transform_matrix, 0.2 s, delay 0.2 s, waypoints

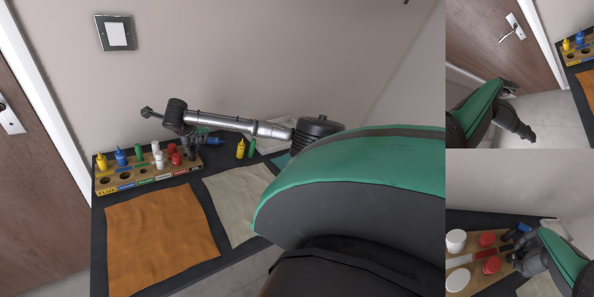R 500 -434 70, -2 -2 -100, 35 -94 1, 17, tips 15 30 124, 23 62 125, 6 63 125, -10 42 57, -22 41 51. L 461 64 192, 0 0 -100, -100 0 0, 96, tips 15 12 123, 21 -106 124, 4 -106 125, -13 -107 122, -28 -104 102. Base. Head -50 35. Camera 104 -68 522, 45 -63 -63, -76 -64 8
right matrix: 0.937 0.349 -0.025 0.500 0.348 -0.937 -0.016 -0.434 -0.029 0.007 -1.000 0.070; gripper: 0.017; thumb: 0.015 0.030 0.124; index: 0.023 0.062 0.125; middle: 0.006 0.063 0.125; ring: -0.010 0.042 0.057; little: -0.022 0.041 0.051
left matrix: 0.001 -1.000 -0.001 0.461 -1.000 -0.001 0.000 0.064 0.000 0.001 -1.000 0.192; gripper: 0.096; thumb: 0.015 0.012 0.123; index: 0.021 -0.106 0.124; middle: 0.004 -0.106 0.125; ring: -0.013 -0.107 0.122; little: -0.028 -0.104 0.102
base: 0.000 0.000 0.000
head: -0.878 0.618

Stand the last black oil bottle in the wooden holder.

right matrix: 0.936 0.350 -0.020 0.500 0.350 -0.937 -0.005 -0.434 -0.021 -0.002 -1.000 0.065; gripper: 0.003; thumb: 0.015 0.037 0.122; index: 0.023 0.060 0.124; middle: 0.006 0.058 0.123
base: 0.000 0.000 0.001
